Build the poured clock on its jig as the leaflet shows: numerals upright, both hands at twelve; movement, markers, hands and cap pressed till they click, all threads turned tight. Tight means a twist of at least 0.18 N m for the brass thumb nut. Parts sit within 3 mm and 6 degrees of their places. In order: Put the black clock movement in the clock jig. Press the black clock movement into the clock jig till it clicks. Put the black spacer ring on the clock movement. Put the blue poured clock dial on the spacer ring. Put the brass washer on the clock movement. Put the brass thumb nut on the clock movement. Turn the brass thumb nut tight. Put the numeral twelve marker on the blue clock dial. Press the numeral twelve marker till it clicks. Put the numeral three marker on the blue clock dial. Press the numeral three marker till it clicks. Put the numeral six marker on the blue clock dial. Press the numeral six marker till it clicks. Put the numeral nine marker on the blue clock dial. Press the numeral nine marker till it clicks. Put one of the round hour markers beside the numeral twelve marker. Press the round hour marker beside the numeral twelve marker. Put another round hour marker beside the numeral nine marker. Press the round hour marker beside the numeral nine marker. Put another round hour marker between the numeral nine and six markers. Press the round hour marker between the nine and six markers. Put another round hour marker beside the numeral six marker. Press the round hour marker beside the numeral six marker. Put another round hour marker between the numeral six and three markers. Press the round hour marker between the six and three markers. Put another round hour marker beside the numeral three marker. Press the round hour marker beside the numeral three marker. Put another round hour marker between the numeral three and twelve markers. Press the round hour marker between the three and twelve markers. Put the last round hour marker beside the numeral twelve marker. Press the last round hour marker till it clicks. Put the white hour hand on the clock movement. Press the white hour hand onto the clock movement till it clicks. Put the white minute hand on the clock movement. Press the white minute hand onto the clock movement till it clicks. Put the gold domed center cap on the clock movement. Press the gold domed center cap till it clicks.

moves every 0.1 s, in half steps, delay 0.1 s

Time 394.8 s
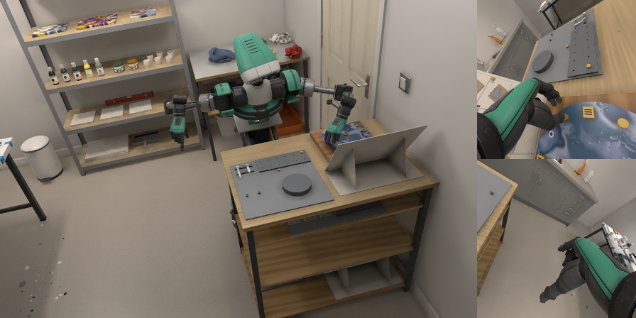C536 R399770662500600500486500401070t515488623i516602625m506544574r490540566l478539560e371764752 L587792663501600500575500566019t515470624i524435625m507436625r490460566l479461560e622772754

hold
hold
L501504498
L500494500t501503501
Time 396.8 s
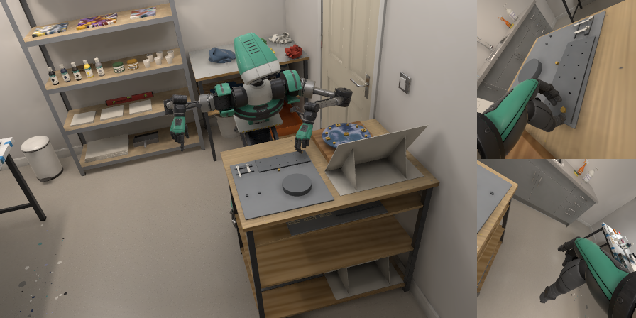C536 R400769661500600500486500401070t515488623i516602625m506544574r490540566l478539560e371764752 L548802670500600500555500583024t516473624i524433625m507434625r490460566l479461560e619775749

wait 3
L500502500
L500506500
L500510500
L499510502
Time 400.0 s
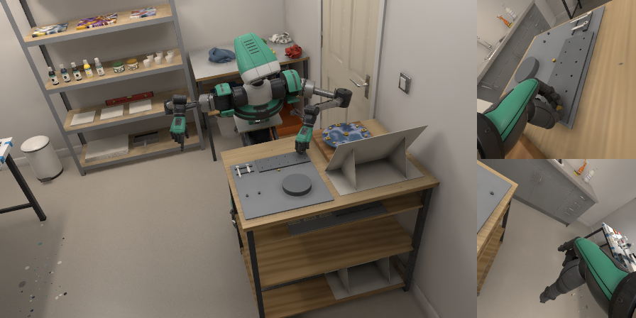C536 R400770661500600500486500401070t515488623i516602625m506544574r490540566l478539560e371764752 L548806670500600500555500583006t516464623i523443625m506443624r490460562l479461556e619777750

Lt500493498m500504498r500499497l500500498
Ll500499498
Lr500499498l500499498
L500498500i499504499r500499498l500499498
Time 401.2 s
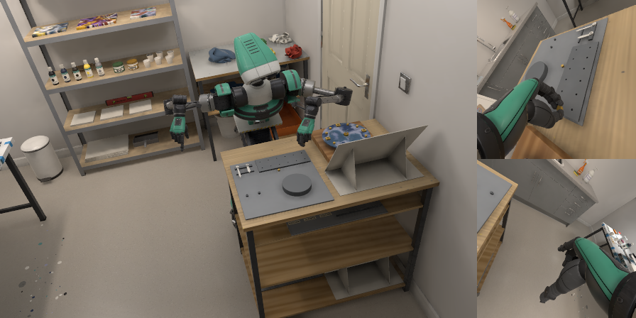C536 R399770661500600500486500401070t515488623i516602625m506544574r490540566l478539560e371764752 L552792669500600500555500583005t515464623i523444625m506443625r490458556l478458551e619773748

L611494479
L613498480
L611498479
L610500481500500500500e507488519
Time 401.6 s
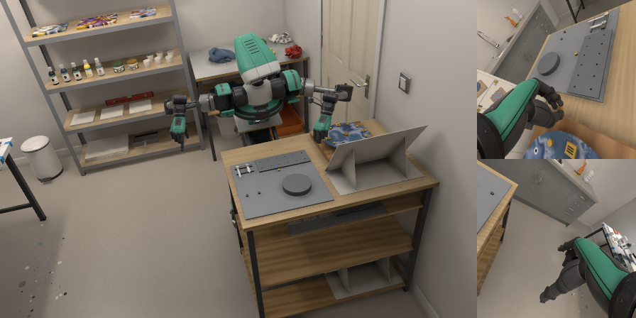C536 R400770661500600500486500401070t515488623i516602625m506544574r490540566l478539560e371764752 L574789665500600500555500583005t515465624i523445625m506444625r490457556l478458551e622771754

L606502481e504490511
L598504484
L570510489
L542514491
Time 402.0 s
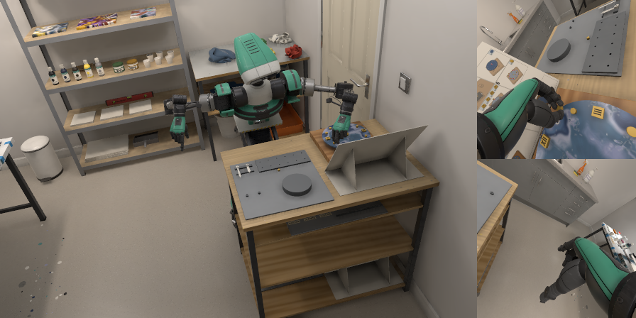C536 R400769661500600500486500401070t515488623i516602625m506544574r490540566l478539560e371764752 L598789660500600500555500583005t515465624i523445625m506444625r490457556l478458551e623770757

L518510495
L507504499
hold
hold
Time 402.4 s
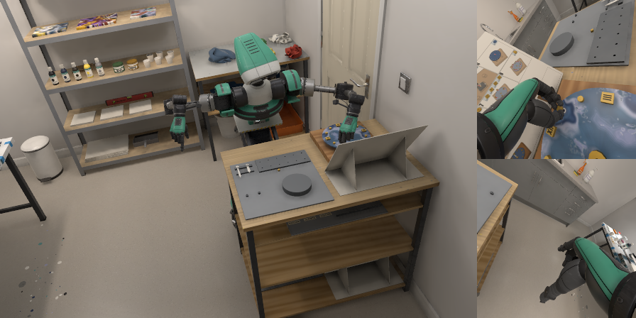C536 R400770661500600500486500401070t515488623i516602625m506544574r490540566l478539560e371764752 L602791660500600500555500583005t515465624i523445625m506444625r490457556l478458551e623770756

L500500500
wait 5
L499504502
L499510502
L500512500
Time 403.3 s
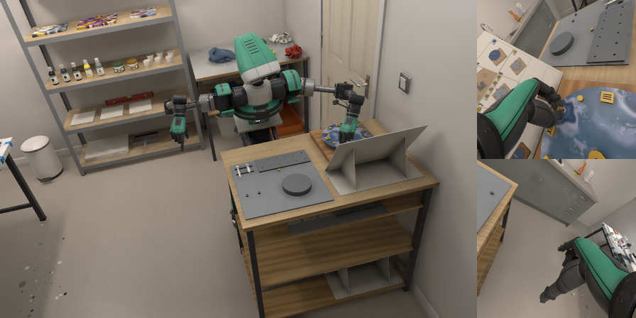C536 R400770661500600500486500401070t515488623i516602625m506544574r490540566l478539560e371764752 L602792660500600500555500583005t515465624i523445625m506444625r490457556l478458551e623770757

L500510500
L500510500
L500510500
L500506500
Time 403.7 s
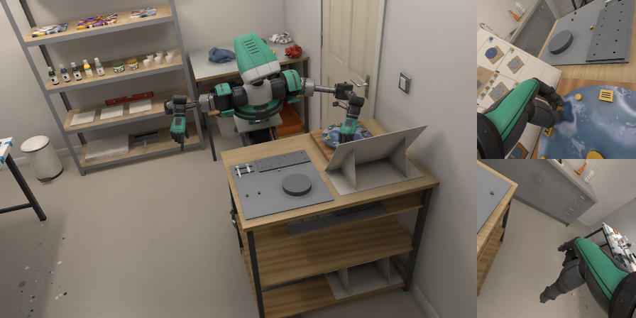C536 R400770661500600500486500401070t515488623i516602625m506544574r490540566l478539560e371764752 L602794660500600500555500583005t515465624i523445624m506444625r490457556l478458551e623771757

Lt500490497i499503499
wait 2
L500500500
Lt500493498i500503499m500504498
L500500500t500498499i500501499m500501499
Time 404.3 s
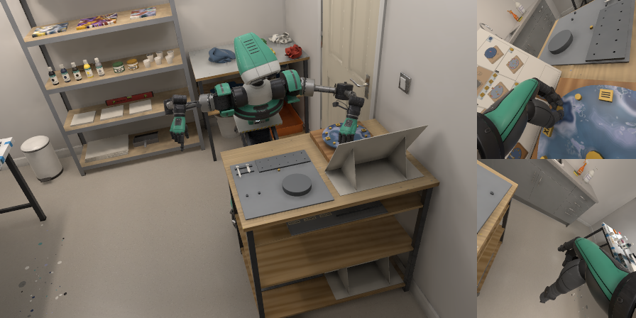C536 R400770662500600500486500401070t515488623i516602625m506544574r490540566l478539560e371764752 L602794660500600500555500583005t515465624i523445625m506444625r490457556l478458551e623771757

Lt500501500i500499500m500499500
Lt500501500i500498500m500499500
Lt500502500i500498500m500498500
Lt500502500i500497500m500497500
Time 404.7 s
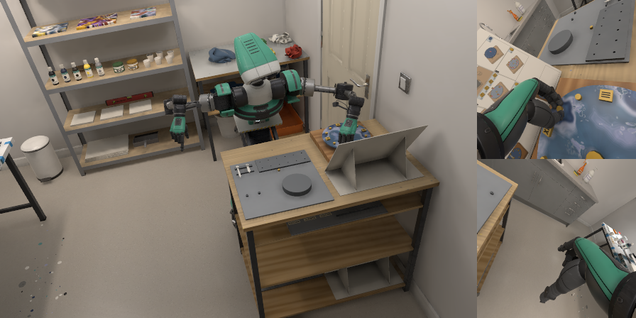C536 R400770661500600500486500401070t515488623i516602625m506544574r490540566l478539560e371764752 L602794660500600500555500583008t515467624i523443625m506443625r490457556l478458551e623771757

Lt500505500i500495500m500493500r500501501l500501501
L500498500i500494500r500502504
Lt500504501i500495501l501502505
Lr500501507l501501503
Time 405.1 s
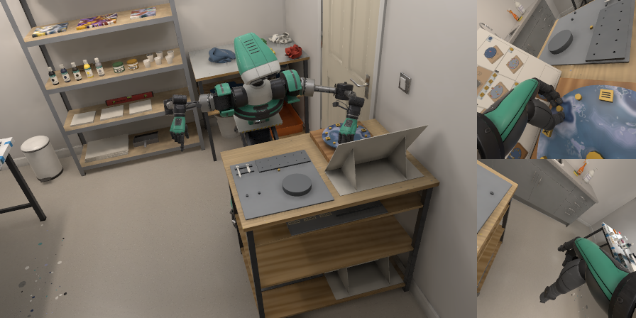C536 R400770661500600500486500401070t515488623i516602625m506544574r490540566l478539560e371764752 L602794660500600500555500583018t515471624i523438624m506437625r490458558l478459551e623771757

L500498500t500499500l501501506
L500486500r500500504
L500476500r500500502l500501504
L495480496
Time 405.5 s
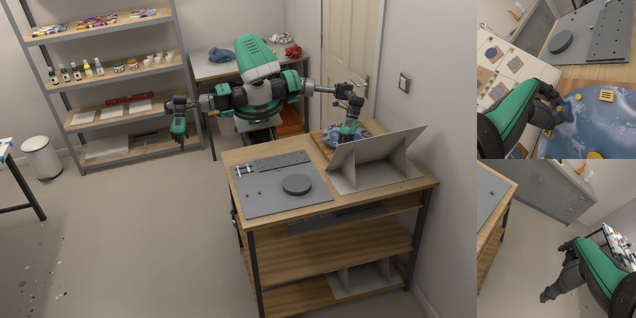C536 R400770661500600500486500401070t515488623i516602625m506544574r490540566l478539560e371764752 L602793660500600500555500583021t515472624i523435625m506436625r490459565l479461558e623771757

L493490488
L490498480r500500501
L490502475
L491504482
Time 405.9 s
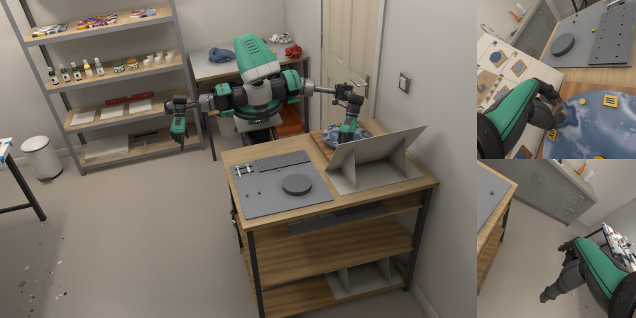C536 R400770661500600500486500401070t515488623i516602625m506544574r490540566l478539560e371764752 L601791657500600500555500583020t515471624i523435625m506436625r490460566l478461560e622771754

L496506494
L500508500
L502508501
L502508501
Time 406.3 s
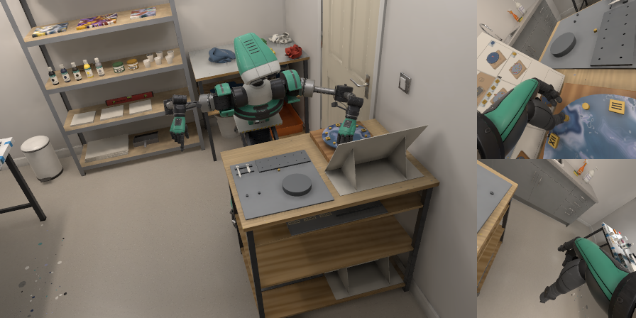C536 R400770661500600500486500401070t515488623i516602625m506544574r490540566l478539560e371764752 L599792655500600500555500583020t515471624i523435625m506436625r490460566l478461560e621772752

L500512500t500501500
L500516500
L500518500
hold
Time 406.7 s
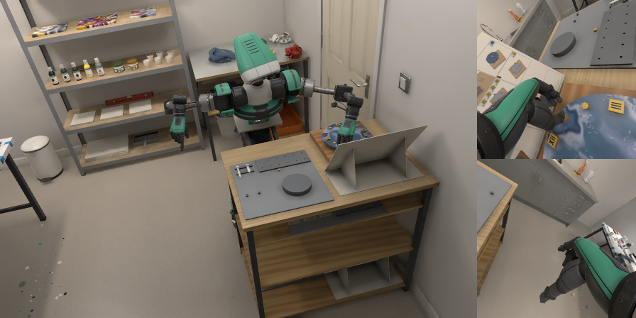C536 R399769662500600500486500401070t515488623i516602625m506544574r490540566l478539560e371764752 L599792655500600500555500583020t515470624i523435625m506436625r490460566l478461560e621772752

Lt500502501
hold
hold
L503522499
L503526499t500503502
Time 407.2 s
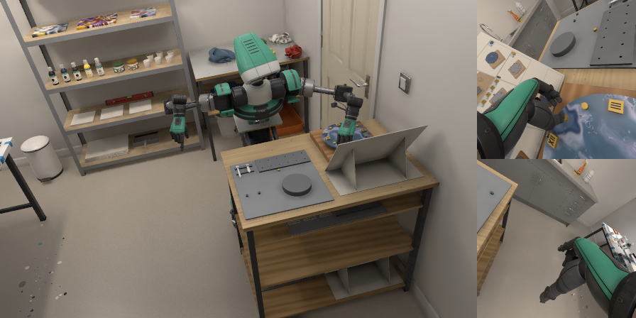C536 R399770662500600500486500401070t515488623i516602625m506544574r490540566l478539560e371764752 L599792655501600500555500583019t515470624i523435625m506436625r490460566l478461560e621772752

hold
hold
hold
Lt501504501
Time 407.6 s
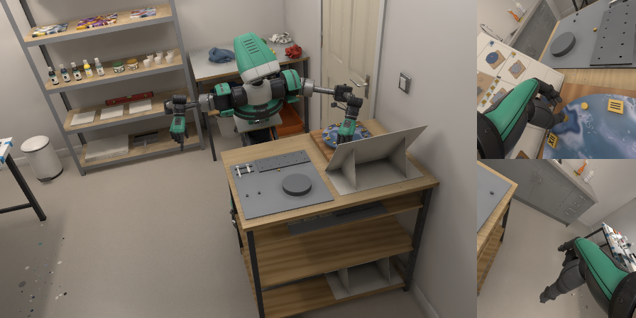C536 R399770662500600500486500401070t515488623i516602625m506544574r490540566l478539560e371764752 L599792655501600500555500583019t515470625i523435625m506436625r490460566l478461560e621772752

hold
Lt500505501
hold
L503518499
L503508499
L503498499t501505501
L502490501
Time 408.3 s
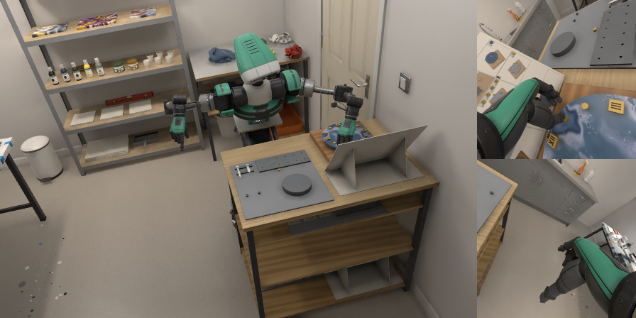C536 R399770662500600500486500401070t515488623i516602625m506544574r490540566l478539560e371764752 L599792655501600501555499583020t515471625i523435625m506436625r490460566l478461560e621772751

L501488503t500504500
Lt500501499
Lt499497499
hold
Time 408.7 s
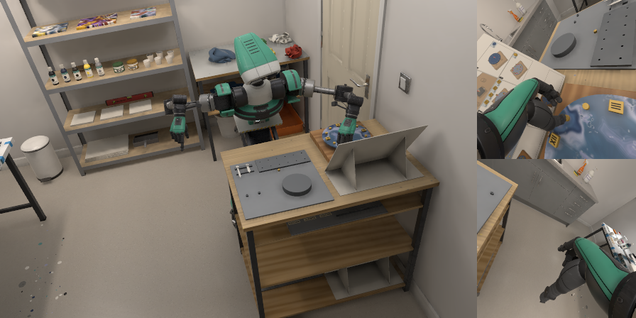C536 R400769662500600500486500401070t515488623i516602625m506544574r490540566l478539560e371764752 L600791655500600500555500583024t516475625i523435625m506436625r490460566l478461560e621771751

hold
hold
Lt500501500i500498500
L500500500t500509502i499488503m499507496
Lt500523502i497473502m499520476
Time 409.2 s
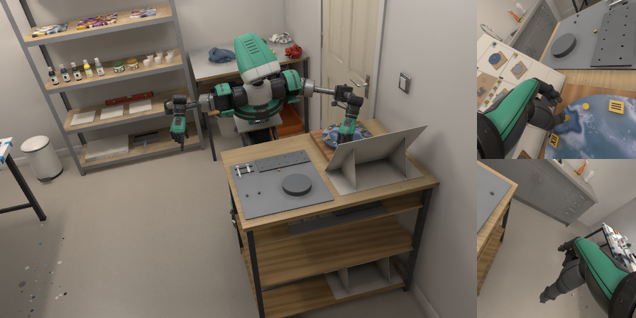C536 R400769661500600500486500401070t515488623i516602625m506544574r490540566l478539560e371764752 L600791655500600500555500583023t515473625i523434626m506436625r490460566l478461560e621771752

Lt500533500i496467499m500521459
Lt501530497i495473496m501510461
Li494486496m501501476
Lt500508498
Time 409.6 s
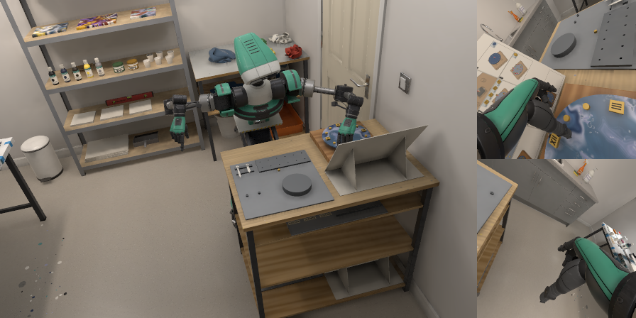C536 R400769661500600500486500401070t515488623i516602625m506544574r490540566l478539560e371764752 L600791655500600500555500583065t515507624i518397625m506457580r490460566l478461560e621771751

Lm500500496
hold
L480500500500504500500t500491501i500505501
L447500499500508500500t500485502i500511502
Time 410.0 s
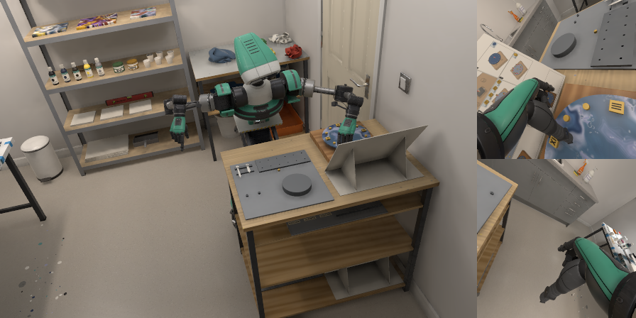C536 R400769661500600500486500401070t515488623i516602625m506544574r490540566l478539560e371764752 L599791655500600500555500583071t515512623i515395624m506457574r490460566l478461560e621771751

L415500498500512500500t500486499i500512501e494500484
L395500497500516500500t500489493i500513495
L386498497500516500500t500489486i500511489
L385500496500516500500t501490484i501512483
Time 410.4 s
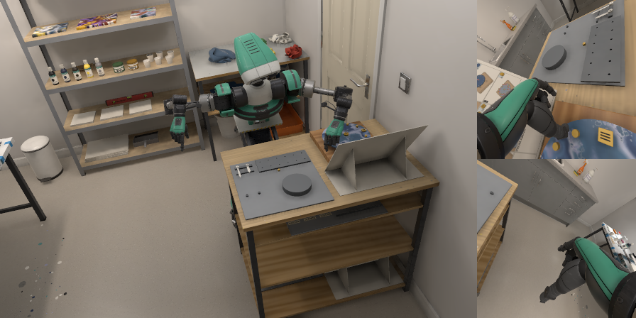C536 R400770661500600500486500401070t515488623i516602625m506544574r490540566l478539560e371764752 L581791655501600500563500577043t515493620i515413622m506457574r490460566l478461560e620772748

L386500497500518500500t501491489i501510488
L386500497499518502500t501488495i501510494
L386500497499516502500t501490499i501510499e470502451
L386500497500516500500t500496499i501506499
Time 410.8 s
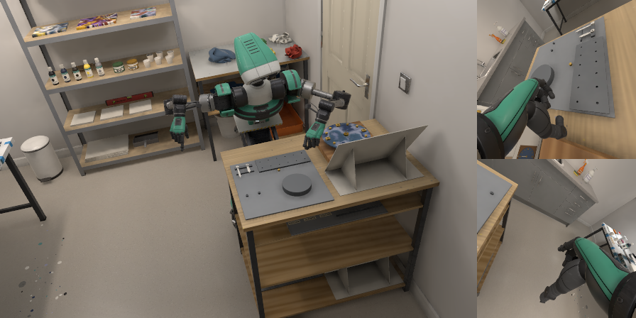C536 R400770661500600500486500401070t515488623i516602625m506544574r490540566l478539560e371764752 L554791655500600500573500568019t517477607i517429608m506457574r490460566l478461560e613774736

L386500497500516500500i501504500
L386500497500518500500
L386500497499518502500t500499500
L386500497499516502500t501498500
